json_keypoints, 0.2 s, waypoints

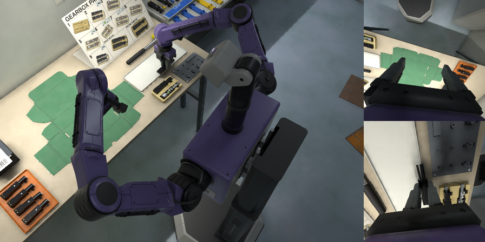R 547 -296 46, 1 0 -100, -100 8 -1, 21. L 427 189 310, 0 0 -100, 0 100 0, 94. Base. Camera -108 499 1260, 29 -41 -86, -82 -57 0
{"right": {"points": [545.4, -295.4, 165.6, 567.2, -297.7, 45.8, 526.3, -294.3, 45.4]}, "left": {"points": [427.3, 189.2, 429.6, 427.2, 246.2, 309.6, 427.2, 132.2, 309.6]}, "base": [0.0, 0.0, 0.000]}

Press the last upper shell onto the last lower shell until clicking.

{"right": {"points": [489.7, -233.3, 171.4, 499.5, -234.8, 51.4, 479.6, -232.8, 51.4]}, "left": {"points": [427.3, 189.4, 429.4, 427.3, 246.3, 309.4, 427.4, 132.3, 309.4]}}
